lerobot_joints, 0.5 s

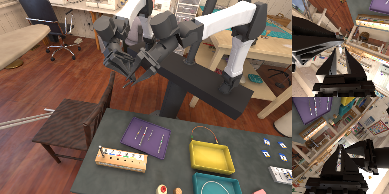R joints 21 37 75 7 45 33, 536 34 219, 32 89 -34, -46 45 76, 6. L joints 29 21 86 13 110 45, 569 55 240, 88 -8 -47, -18 85 -49, 24. Camera 821 329 547, -55 -43 -72, -69 72 9
{"right_j1.pos": 21.3, "right_j2.pos": 36.6, "right_j3.pos": 75.4, "right_j4.pos": 6.6, "right_j5.pos": 44.7, "right_j6.pos": 32.9, "right_grip.pos": 8, "left_j1.pos": 28.8, "left_j2.pos": 21.4, "left_j3.pos": 86.0, "left_j4.pos": 12.7, "left_j5.pos": 110.4, "left_j6.pos": 45.4, "left_grip.pos": 32}

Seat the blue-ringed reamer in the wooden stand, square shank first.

{"right_j1.pos": 21.4, "right_j2.pos": 36.6, "right_j3.pos": 76.7, "right_j4.pos": 2.5, "right_j5.pos": 45.6, "right_j6.pos": 30.3, "right_grip.pos": 0, "left_j1.pos": 28.1, "left_j2.pos": 21.4, "left_j3.pos": 85.9, "left_j4.pos": 13.4, "left_j5.pos": 105.4, "left_j6.pos": 44.9, "left_grip.pos": 32}
